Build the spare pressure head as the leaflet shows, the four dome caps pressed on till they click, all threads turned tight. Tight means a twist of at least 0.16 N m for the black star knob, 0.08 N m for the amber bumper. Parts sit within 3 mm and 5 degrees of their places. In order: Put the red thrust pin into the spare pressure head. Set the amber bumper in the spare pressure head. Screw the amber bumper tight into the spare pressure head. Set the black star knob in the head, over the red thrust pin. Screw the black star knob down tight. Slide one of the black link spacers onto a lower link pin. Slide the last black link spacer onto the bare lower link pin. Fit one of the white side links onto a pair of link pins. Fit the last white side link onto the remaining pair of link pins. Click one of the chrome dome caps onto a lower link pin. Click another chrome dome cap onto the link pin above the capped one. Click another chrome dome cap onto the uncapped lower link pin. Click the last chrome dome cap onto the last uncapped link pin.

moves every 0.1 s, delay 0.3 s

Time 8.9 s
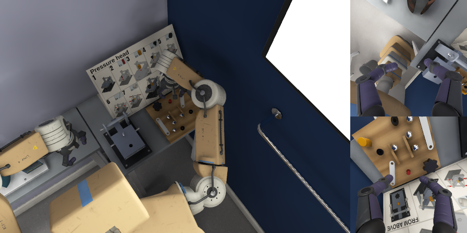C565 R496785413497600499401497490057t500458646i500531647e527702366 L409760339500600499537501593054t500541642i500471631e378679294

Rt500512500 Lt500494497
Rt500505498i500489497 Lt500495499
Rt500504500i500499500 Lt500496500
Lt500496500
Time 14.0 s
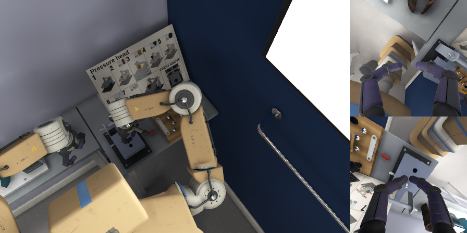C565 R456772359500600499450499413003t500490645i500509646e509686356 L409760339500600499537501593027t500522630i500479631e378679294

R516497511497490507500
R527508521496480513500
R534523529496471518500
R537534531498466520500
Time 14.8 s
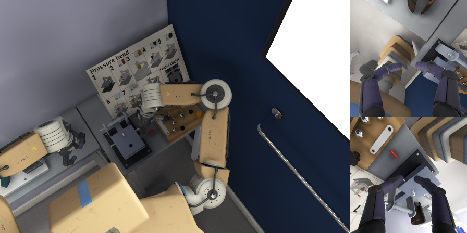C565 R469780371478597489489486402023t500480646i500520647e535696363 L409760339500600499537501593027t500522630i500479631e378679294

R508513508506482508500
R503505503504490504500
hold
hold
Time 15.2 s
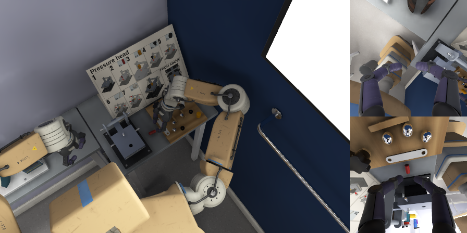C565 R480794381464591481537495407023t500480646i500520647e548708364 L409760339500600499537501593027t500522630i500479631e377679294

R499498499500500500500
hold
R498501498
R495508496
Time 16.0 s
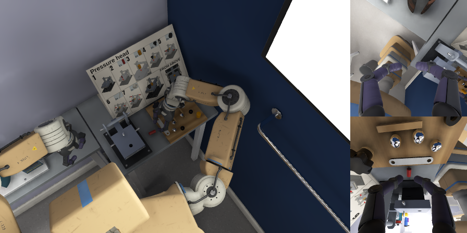C565 R480798382462591480546500411023t500480646i500520647e548710364 L409760339500600499537501593027t500522630i500479631e378679294

R494511496
hold
R500500498
hold
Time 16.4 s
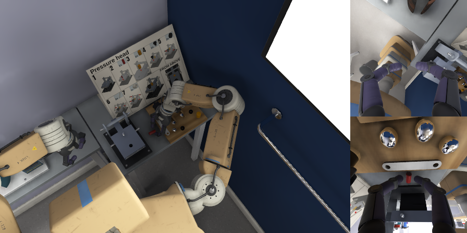C565 R477806380463591480547499412023t500480646i500520647e545715366 L409760339500600499537501593027t500522630i500479631e378679294

hold
Rt500504500i500495500
hold
Rt500504500
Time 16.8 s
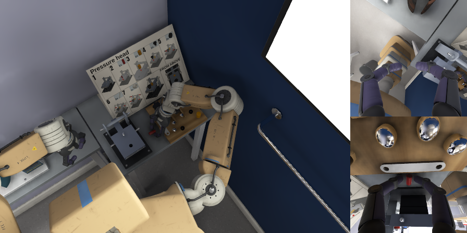C565 R476807380462590480547500412023t500480646i500519646e544715367 L409760339500600499537501593027t500522630i500479631e378679294

Rt500504500i500495500
Rt500504500
Rt500507498i500490496
Rt500514494i500478490
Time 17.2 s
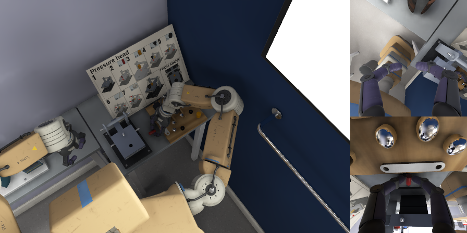C565 R476807380462590480547500412015t500483646i500515646e544715367 L409760339500600499537501593027t500522630i500479631e378679294

Ri500481491
R500497498
R500491498t500511495i500484493
R500481499t500508497i500489496
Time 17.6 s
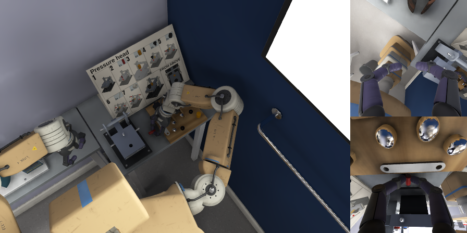C565 R476807380462591480547500411007t500487645i500511645e544715367 L409760339500600499537501593027t500522630i500479631e378679294

R502470501499502499500t500504499i500495499
R503462500496508497500
R502457494490519494500i500493497
R499457488485529491500t500499501i500502501
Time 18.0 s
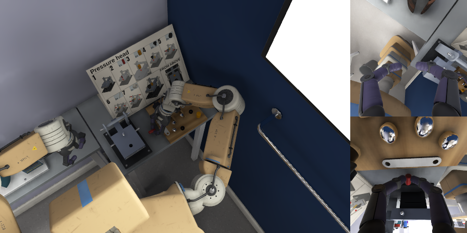C565 R477803380463591480546499411008t500487645i500511646e545714366 L409760339500600499537501593027t500522630i500479631e378679294

R495466485482533490500
R493477485483531490500i500505502
R494488490489519494500
hold
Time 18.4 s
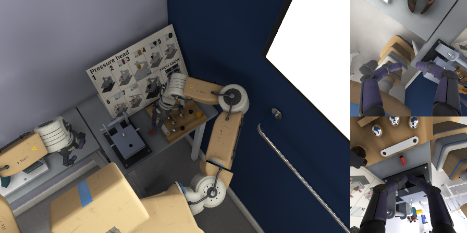C565 R477786377464591477516482403003t500489645i500508645e548706364 L409760339500600499537501593027t500522630i500479631e378679294

hold
hold
R503509503505490503500t500492500i500508500
R506520509511480507500
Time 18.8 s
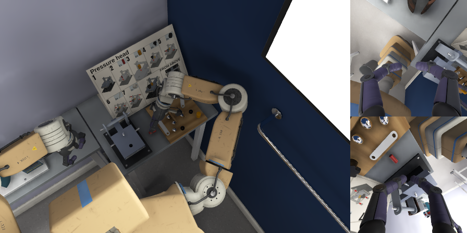C565 R475782374465590474492469405007t500488646i500512647e547705363 L409760339500600499537501593027t500522630i500479631e378679294

R508529514515472509500
R509532515517469509500
R507527512515474508500
R505518508511481505500
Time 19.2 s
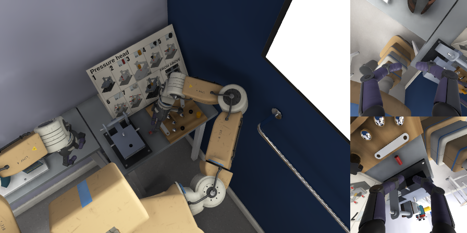C565 R477788377464590476513479403021t500481646i500518647e547707364 L409760339500600499537501593027t500522630i500479631e378679294

R503508503506490502500
hold
R500499499
hold
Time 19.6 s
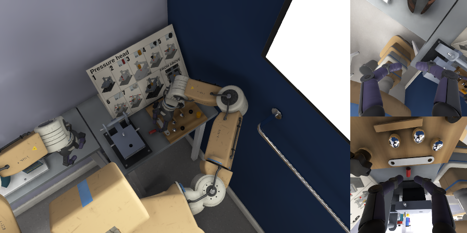C565 R480798382463591479546499411023t500480646i500520647e548712365 L409760339500600499537501593027t500522630i500479631e378679294

hold
hold
R500498499
hold
hold
R499498499
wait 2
R497504497
R495511496
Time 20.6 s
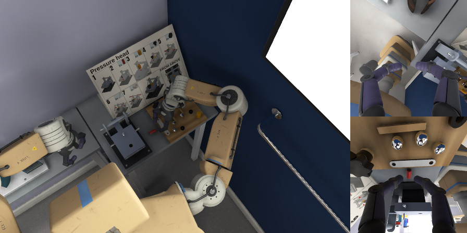C565 R480799383463591480547500412023t500480646i500520647e547712365 L409760339500600499537501593027t500522630i500479631e378679294

R494514495500500501500
R493514495
R494514494
R494511495
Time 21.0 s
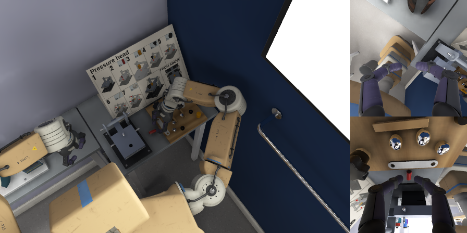C565 R479802382463591480547499412023t500480646i500520647e546713366 L409760339500600499537501593027t500522630i500479631e378679294

R497506497
R499501498
hold
hold
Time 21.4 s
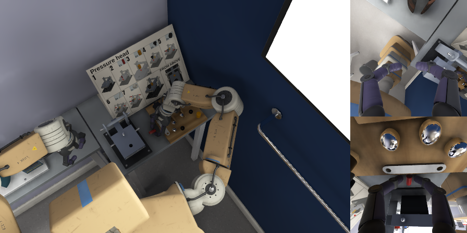C565 R476807381462590480547500412023t500480646i500519646e545717367 L409760339500600499537501593027t500522630i500479631e378679294

Rt500504500i500496500
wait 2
Rt500504500i500496500
Rt500504500i500496500
Rt500501500i500499500
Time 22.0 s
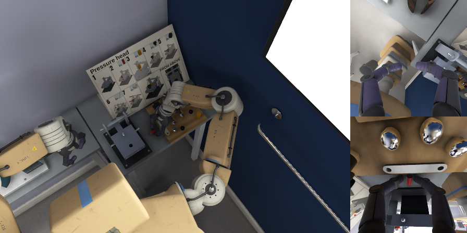C565 R476807381462590480547500412019t500482646i500518646e545717367 L409760339500600499537501593027t500522630i500479631e378679294

Rt500509497i500486495
Rt500517492i500475488
Rt500519491i500475486
Rt500517492i500477488
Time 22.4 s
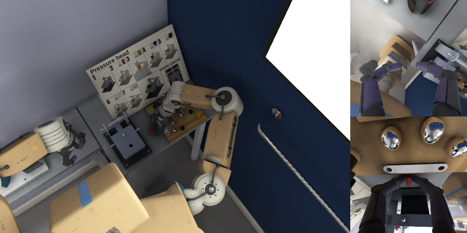C565 R476807381462590480547501412013t500485646i500514646e545717367 L409760339500600499537501593027t500522630i500479631e378679294

Rt500516493i500479490
Ri500480490
Rt500515493
R501498498t500514494i500481491
R501493498
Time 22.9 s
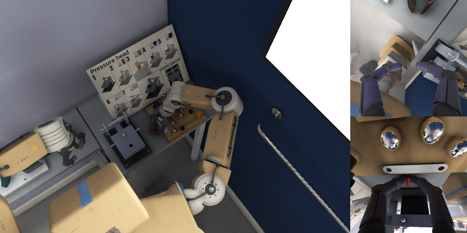C565 R476808381462590480547500412007t500487645i500510645e545717367 L409760339500600499537501593027t500522630i500479631e378679294

R501484499500501499500t500512495i500484493
R502475500t500507498i500491497e501484497
R502464498497507498500t500505499i500494498
R502455494491518495500
R500454490485528491500t500505498
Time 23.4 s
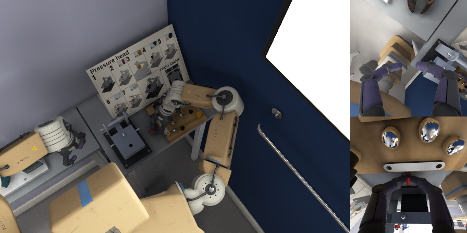C565 R477805381463591480546500411007t500487645i500511645e545716366 L409760339500600499537501593027t500522630i500479631e378679294

R495463486482534489500t500507497i500491497
R491473483479536489500
R489480482477536489500
R489484482476535489500i500490496
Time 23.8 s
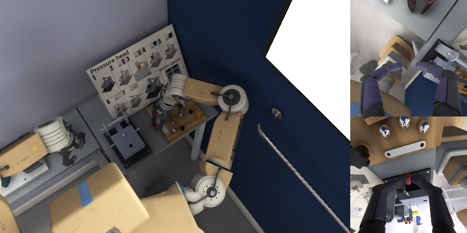C565 R478789379464591479524487404008t500487646i500512646e548708364 L409760339500600499537501593027t500522630i500479631e378679294

R488487482474535488500e489502504
R488490483473533488500t500506498i500491497
R488492484473532488500i500492497
R488493484472531487500t500505498i500493497
